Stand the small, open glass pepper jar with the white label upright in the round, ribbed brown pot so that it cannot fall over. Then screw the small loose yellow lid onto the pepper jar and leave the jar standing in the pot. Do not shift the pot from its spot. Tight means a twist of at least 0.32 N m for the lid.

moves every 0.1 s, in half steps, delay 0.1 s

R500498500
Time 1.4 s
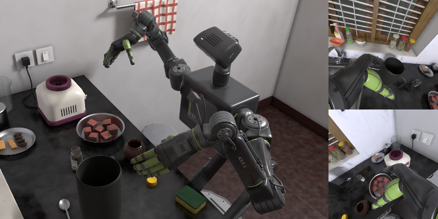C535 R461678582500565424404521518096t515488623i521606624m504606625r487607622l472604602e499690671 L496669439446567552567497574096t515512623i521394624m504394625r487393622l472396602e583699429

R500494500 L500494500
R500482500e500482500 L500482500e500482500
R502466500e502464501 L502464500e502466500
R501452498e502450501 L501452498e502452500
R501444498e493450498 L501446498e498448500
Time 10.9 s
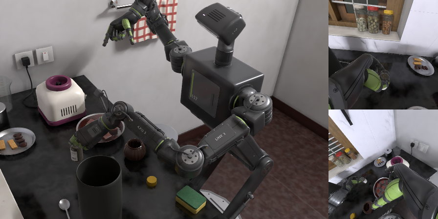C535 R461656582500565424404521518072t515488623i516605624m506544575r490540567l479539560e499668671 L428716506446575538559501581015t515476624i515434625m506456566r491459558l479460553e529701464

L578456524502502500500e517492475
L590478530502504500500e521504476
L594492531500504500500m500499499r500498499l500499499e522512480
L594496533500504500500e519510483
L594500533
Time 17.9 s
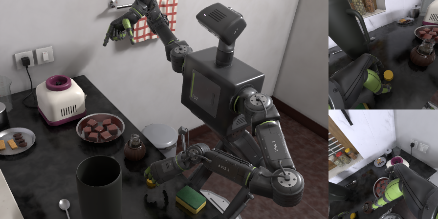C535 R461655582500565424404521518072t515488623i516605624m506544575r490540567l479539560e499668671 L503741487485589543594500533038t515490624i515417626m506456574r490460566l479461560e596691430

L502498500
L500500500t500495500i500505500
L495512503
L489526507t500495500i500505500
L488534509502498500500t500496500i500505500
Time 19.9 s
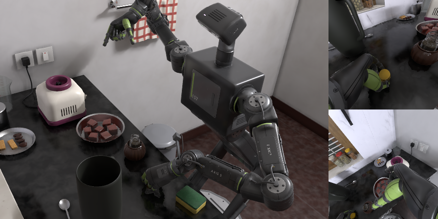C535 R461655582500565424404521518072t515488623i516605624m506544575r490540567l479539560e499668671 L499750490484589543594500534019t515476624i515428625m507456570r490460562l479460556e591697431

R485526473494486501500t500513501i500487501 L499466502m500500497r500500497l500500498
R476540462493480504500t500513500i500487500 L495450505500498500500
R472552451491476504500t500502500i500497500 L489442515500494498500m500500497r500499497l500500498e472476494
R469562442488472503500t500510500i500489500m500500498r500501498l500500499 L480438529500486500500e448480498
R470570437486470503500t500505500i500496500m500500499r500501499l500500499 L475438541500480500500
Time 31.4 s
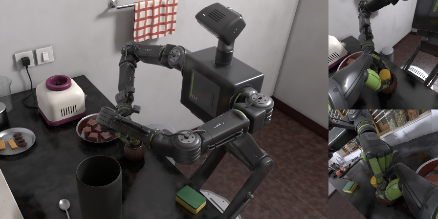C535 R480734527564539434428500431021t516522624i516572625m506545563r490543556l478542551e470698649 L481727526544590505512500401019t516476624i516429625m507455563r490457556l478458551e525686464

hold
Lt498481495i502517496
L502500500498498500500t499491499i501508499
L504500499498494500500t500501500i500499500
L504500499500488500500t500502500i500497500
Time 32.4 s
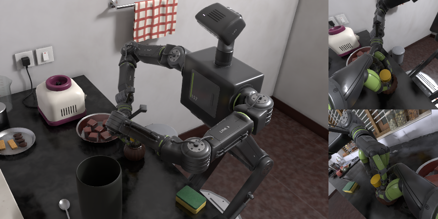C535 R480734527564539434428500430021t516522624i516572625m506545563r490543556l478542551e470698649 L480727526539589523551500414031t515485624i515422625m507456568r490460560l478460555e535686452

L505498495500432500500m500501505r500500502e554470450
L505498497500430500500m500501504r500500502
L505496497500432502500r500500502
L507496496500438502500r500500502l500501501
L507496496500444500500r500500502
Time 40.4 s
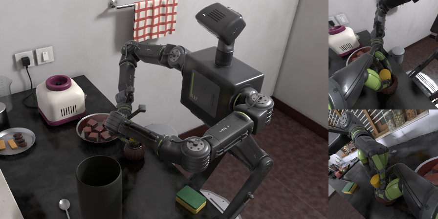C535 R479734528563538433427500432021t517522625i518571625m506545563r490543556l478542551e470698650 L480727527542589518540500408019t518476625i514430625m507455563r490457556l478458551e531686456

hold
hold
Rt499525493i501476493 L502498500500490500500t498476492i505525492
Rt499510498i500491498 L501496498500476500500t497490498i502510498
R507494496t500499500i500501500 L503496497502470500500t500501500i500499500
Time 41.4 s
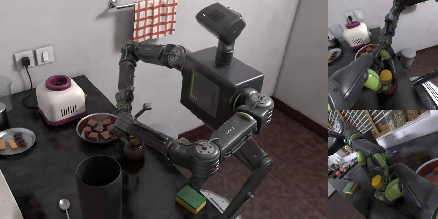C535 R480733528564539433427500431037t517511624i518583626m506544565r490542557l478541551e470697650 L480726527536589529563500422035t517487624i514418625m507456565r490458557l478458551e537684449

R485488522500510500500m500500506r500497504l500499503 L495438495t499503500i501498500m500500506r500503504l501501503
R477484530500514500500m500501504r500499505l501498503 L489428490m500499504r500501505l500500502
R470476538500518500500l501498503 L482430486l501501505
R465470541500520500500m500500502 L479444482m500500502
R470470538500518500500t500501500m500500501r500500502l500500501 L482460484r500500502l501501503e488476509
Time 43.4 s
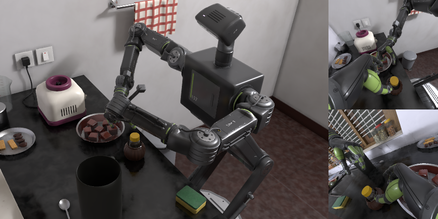C535 R467724542547538421414500449043t515507625i515587625m506544574r490540566l478539559e479679661 L474706522535589529563500423044t516494624i515413625m507457574r490460566l479461559e535673451

hold
hold
hold
hold
hold
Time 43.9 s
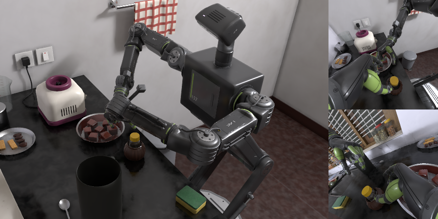C535 R467724542547538421414500449043t515507625i515587625m506544574r490540566l478539559e479679661 L474706522535589529563500423044t516494624i515413625m507457574r490460566l479461559e535673451

hold
hold
hold
hold
hold
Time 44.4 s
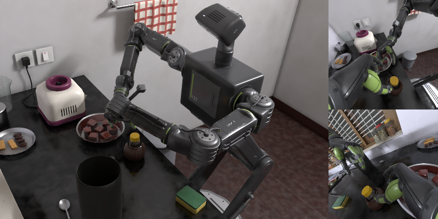C535 R467724542547538421414500449043t515507625i515587625m506544574r490540566l478539559e479679661 L474706522535589529563500423044t516494624i515413625m507457574r490460566l479461559e535673451

done
